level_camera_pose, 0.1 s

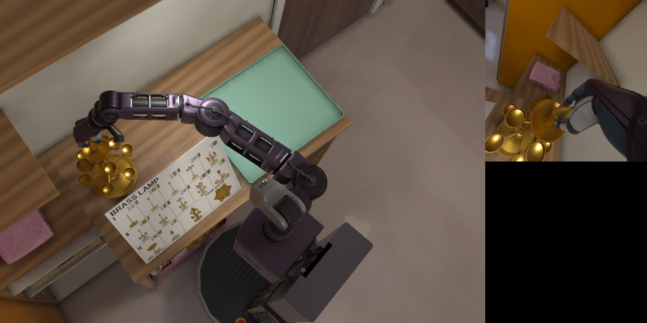R -354 1349 489, 1 100 0, -95 1 -30, 12, tips 12 22 104, 13 56 105, 5 36 61, -8 34 55, -18 33 49. Base. Camera 1688, 6 95 31, 100 -6 0
R412837372501600500405501470012t500500500i500500500m500500500r500500500l500500500 B500500500

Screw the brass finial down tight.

R412837372500600500400500505000t501515496i502489496m500500497r500500498l501500499
